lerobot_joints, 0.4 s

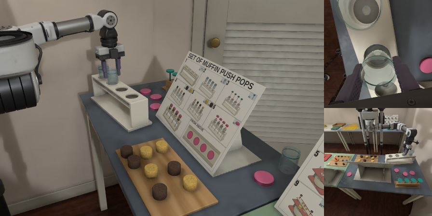R joints -93 93 85 88 88 95 89, 607 432 159, 0 0 -100, 99 11 0, 49. Torso joints 607. Base. Camera 268 -636 550, 43 78 -45, 88 -48 0
{"j1.pos": -93.5, "j2.pos": 92.8, "j3.pos": 84.8, "j4.pos": 87.6, "j5.pos": 87.5, "j6.pos": 95.0, "j7.pos": 89.2, "grip.pos": 44, "t1.pos": 607.4, "forward.pos": 0.0, "left.pos": 0.0, "turn_left.pos": 0.0}

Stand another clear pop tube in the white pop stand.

{"j1.pos": -93.5, "j2.pos": 92.4, "j3.pos": 85.2, "j4.pos": 87.7, "j5.pos": 87.8, "j6.pos": 94.7, "j7.pos": 89.2, "grip.pos": 68, "t1.pos": 607.4, "forward.pos": -0.1, "left.pos": 0.2, "turn_left.pos": 0.0}
